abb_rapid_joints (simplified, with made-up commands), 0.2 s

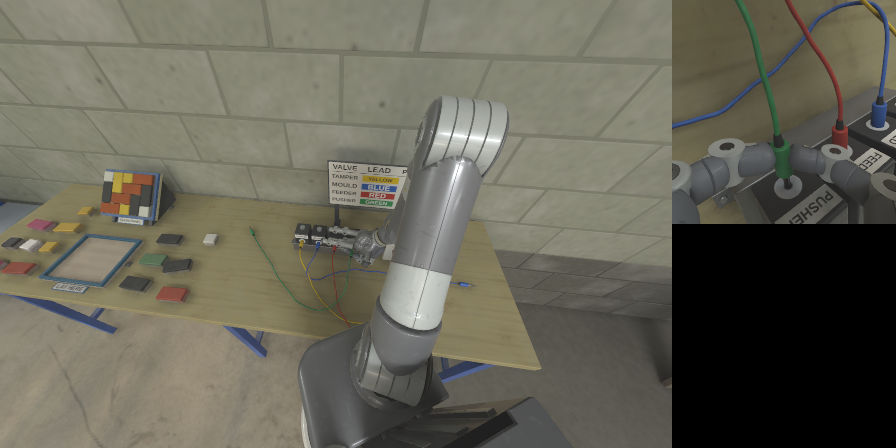R joints 38 29 4 135 63 38 -160, 467 -97 73, 37 40 -84, 56 62 55, 8, tips 0 -19 156, 30 126 156, 0 13 160, -30 126 155. Torso joints 827. Base. Camera 14 130 833, 62 -23 -75, -34 -94 0
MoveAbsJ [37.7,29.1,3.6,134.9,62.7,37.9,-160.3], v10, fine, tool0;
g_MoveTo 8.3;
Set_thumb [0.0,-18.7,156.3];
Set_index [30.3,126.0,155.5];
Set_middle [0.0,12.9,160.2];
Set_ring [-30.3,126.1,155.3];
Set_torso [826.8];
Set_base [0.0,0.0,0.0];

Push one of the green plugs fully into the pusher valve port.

MoveAbsJ [37.0,30.0,3.1,132.4,60.8,38.5,-157.8], v80, fine, tool0;
g_MoveTo 0.2;
Set_thumb [0.0,-4.4,148.5];
Set_index [30.3,126.3,155.3];
Set_middle [0.0,-13.1,142.2];
Set_ring [-30.3,125.8,154.9];
